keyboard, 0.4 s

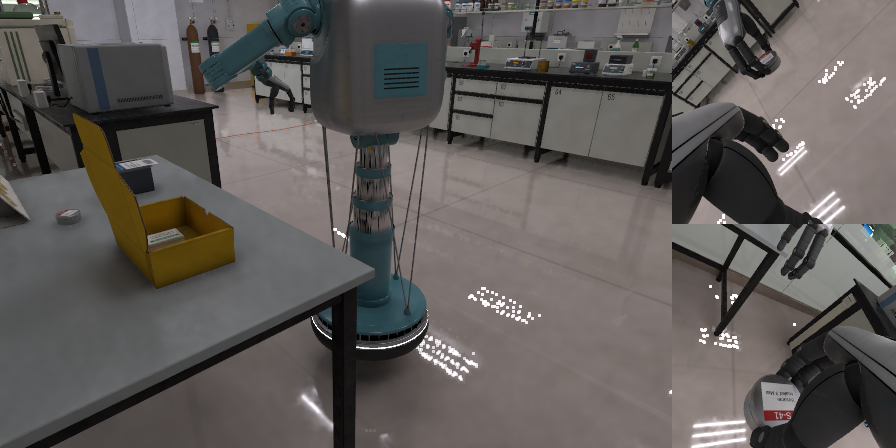R 33 307 1916, 0 100 -1, -100 0 -6, 46, tips 16 15 124, 22 76 125, 4 76 126. L -217 294 1785, 0 100 0, -78 0 -62, 73, tips 15 -3 125, 21 -91 126, 4 -91 126. Base. Camera 1247, 0 41 91, 100 1 0

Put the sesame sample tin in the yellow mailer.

R> x15 B 3 23 5.3
